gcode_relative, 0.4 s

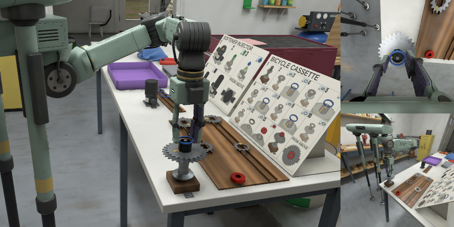R 366 -401 950, 0 0 -100, 91 -42 0, 41. Base. Camera -237 -908 1322, 68 63 -37, 70 -72 5

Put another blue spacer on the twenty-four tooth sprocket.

G91 G1 X0.0 Y-0.1 Z-9.1 A0.0 B0.0 C0.0 S34.9
